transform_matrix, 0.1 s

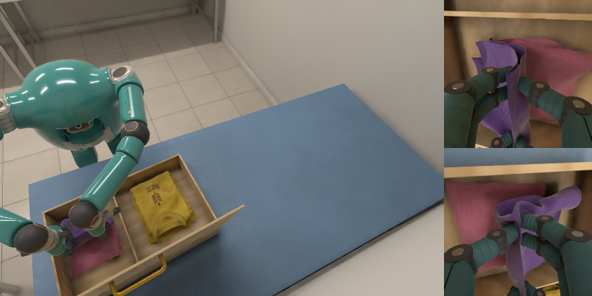R 569 -146 109, -23 2 -97, -97 -6 23, 0, tips 0 -7 142, 12 8 144, -12 8 145. L 566 -37 109, -23 -6 -97, 97 1 -23, 0, tips 0 8 142, 12 -9 145, -12 -9 145. Base. Camera 997 162 1030, -49 31 -82, 47 88 5
right matrix: 0.052 -0.971 -0.235 0.569 -0.998 -0.058 0.016 -0.146 -0.029 0.233 -0.972 0.109; gripper: 0.000; thumb: 0.000 -0.007 0.142; index: 0.012 0.008 0.144; middle: -0.012 0.008 0.145
left matrix: -0.026 0.972 -0.232 0.566 0.998 0.012 -0.064 -0.037 -0.059 -0.234 -0.971 0.109; gripper: 0.000; thumb: 0.000 0.008 0.142; index: 0.012 -0.009 0.145; middle: -0.012 -0.009 0.145
base: 0.000 0.000 0.000

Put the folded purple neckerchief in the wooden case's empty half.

right matrix: 0.053 -0.978 -0.201 0.579 -0.998 -0.059 0.021 -0.147 -0.032 0.199 -0.979 0.096; thumb: 0.000 0.015 0.129; index: 0.012 -0.010 0.135; middle: -0.012 -0.010 0.136
left matrix: -0.033 0.980 -0.198 0.576 0.998 0.021 -0.061 -0.036 -0.056 -0.200 -0.978 0.095; thumb: 0.000 -0.014 0.129; index: 0.012 0.011 0.135; middle: -0.012 0.010 0.136
